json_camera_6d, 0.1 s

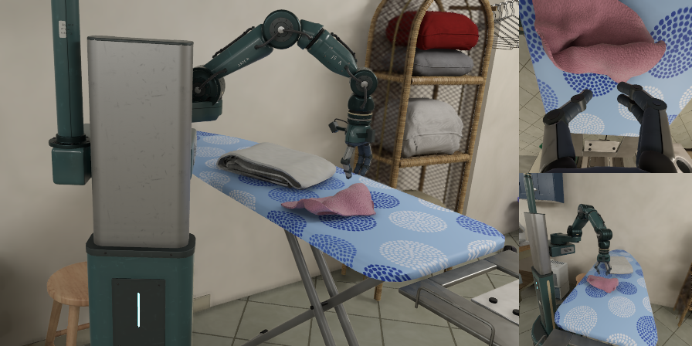R 241 -3 1334, -3 95 31, 70 -20 69, 32, tips 0 -24 122, 10 22 122, -10 22 123. Camera 1385, 6 -96 -29
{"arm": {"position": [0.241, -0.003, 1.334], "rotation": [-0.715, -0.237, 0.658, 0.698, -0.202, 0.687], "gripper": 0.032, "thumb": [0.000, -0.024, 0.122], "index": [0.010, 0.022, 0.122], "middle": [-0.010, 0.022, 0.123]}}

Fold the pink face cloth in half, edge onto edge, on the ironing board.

{"arm": {"position": [0.261, 0.011, 1.345], "rotation": [-0.498, -0.283, 0.819, 0.865, -0.101, 0.491], "gripper": 0.033, "thumb": [0.000, -0.025, 0.122], "index": [0.010, 0.025, 0.123], "middle": [-0.010, 0.024, 0.123]}}
